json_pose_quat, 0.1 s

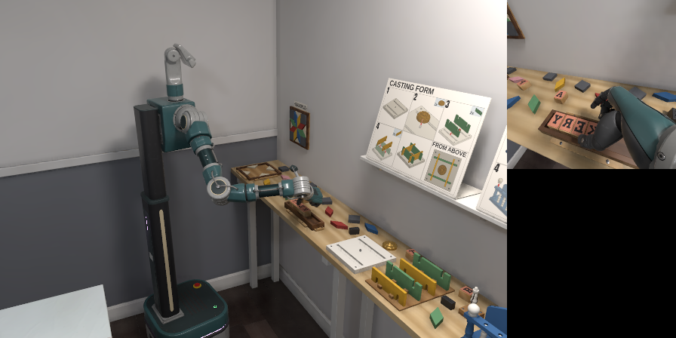R 422 -494 79, 11 62 -78, 99 -15 1, 40, tips 15 9 125, 15 83 126, 6 45 70, -10 41 61, -21 40 56. Base. Camera -670 -1804 882, 50 79 -36, 84 -54 -2
{"arm": {"position": [0.422, -0.494, 0.079], "rotation": [0.212, -0.716, -0.614, -0.256], "gripper": 0.040, "thumb": [0.015, 0.009, 0.125], "index": [0.015, 0.083, 0.126], "middle": [0.006, 0.045, 0.070], "ring": [-0.010, 0.041, 0.061], "little": [-0.021, 0.040, 0.056]}, "base": [0.000, 0.000, 0.000]}

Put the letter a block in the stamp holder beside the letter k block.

{"arm": {"position": [0.454, -0.454, 0.085], "rotation": [0.209, -0.717, -0.612, -0.259], "gripper": 0.039, "index": [0.015, 0.084, 0.126], "middle": [0.007, 0.044, 0.074], "ring": [-0.010, 0.041, 0.063], "little": [-0.021, 0.040, 0.057]}}
